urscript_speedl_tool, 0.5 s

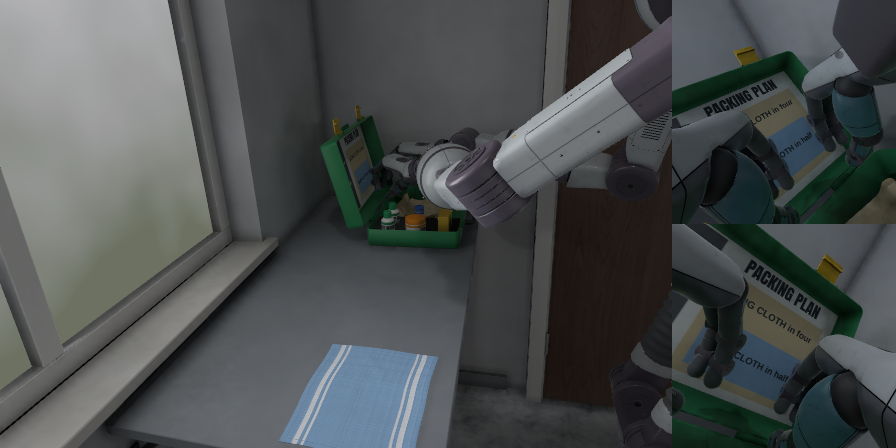R 147 462 1549, -51 82 25, -69 -57 44, 19, tips 21 38 153, 30 78 155, 6 78 154. L 111 461 1443, -34 80 49, 55 59 -59, 19, tips 21 -38 153, 30 -78 154, 6 -78 155. Base. Camera 560, -3 36 93, 100 9 0

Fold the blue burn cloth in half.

speedl(in_tool([-0.001, 0.001, -0.003, 0.01, -0.01, -0.01]), a=5) # right
rq_move(214) # right
set_thumb([0.000, 0.000, 0.000]) # right
set_index([0.000, 0.000, 0.000]) # right
set_middle([0.000, 0.000, 0.000]) # right
speedl(in_tool([0.000, -0.002, -0.001, 0.00, 0.00, -0.01]), a=5) # left
rq_move(213) # left
set_thumb([0.000, 0.000, 0.000]) # left
set_index([0.000, 0.000, 0.000]) # left
set_middle([0.000, 0.000, 0.000]) # left
set_base([0.000, 0.000, 0.000])
